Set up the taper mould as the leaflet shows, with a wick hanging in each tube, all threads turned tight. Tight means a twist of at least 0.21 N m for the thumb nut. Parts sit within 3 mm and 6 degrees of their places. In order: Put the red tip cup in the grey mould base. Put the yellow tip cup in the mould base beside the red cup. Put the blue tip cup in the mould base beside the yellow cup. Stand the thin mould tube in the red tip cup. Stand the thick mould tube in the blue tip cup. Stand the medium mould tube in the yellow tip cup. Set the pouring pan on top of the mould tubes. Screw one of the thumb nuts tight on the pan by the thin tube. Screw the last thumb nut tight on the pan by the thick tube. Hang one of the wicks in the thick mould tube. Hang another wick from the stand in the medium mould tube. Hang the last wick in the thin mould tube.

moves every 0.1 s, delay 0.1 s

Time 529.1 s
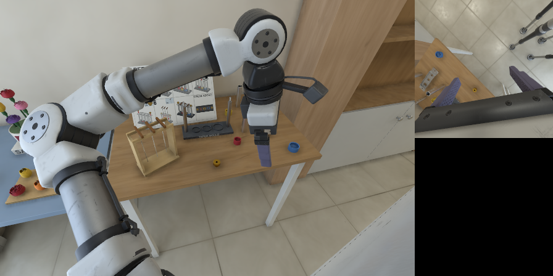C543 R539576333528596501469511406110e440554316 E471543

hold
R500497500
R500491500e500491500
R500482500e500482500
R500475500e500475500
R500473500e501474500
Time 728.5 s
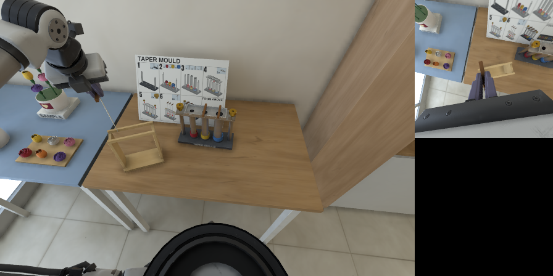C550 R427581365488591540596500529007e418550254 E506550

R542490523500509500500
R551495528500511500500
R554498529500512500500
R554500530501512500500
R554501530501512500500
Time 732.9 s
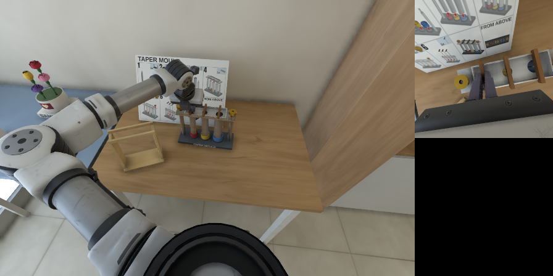C550 R487627399507591542599500483007e430568301 E506550

hold
R500502500500500500500
hold
hold
R500500500
hold
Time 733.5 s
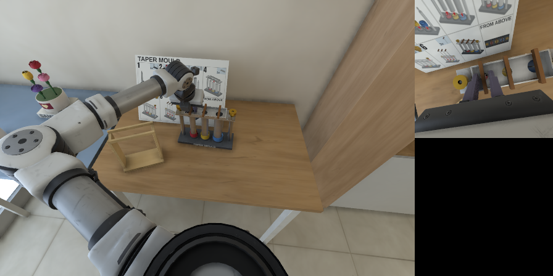C550 R487627399507591542599500483022e430568301 E506550

hold
R500490500
R501479499
R506467494
R514462488501500500500
R521458482502500500500
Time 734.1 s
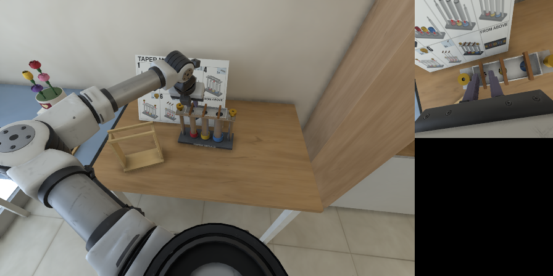C550 R489618397507591542599500483022e430565301 E506550

R524457479502500500540
R522461480502500499540
R518469484501500499540
R510482491501500500540
R504493497500500500540
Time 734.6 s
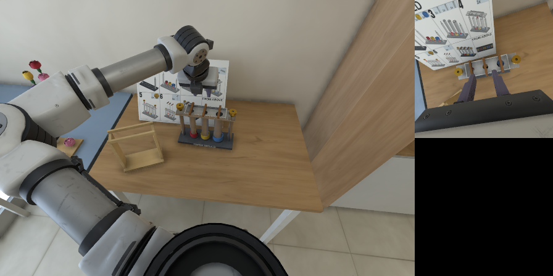C550 R499599388508589545599500483043e430554298 E506550

R500500500500500500530
R500501500
hold
hold
hold
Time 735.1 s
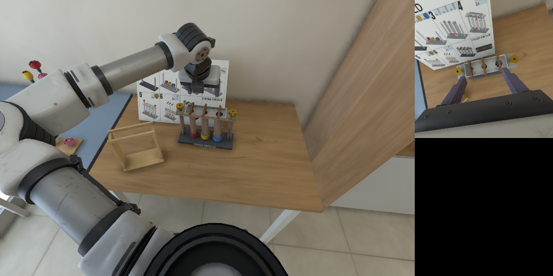C550 R500599388508589545599500483080e431553298 E506550

hold
hold
hold
hold
hold
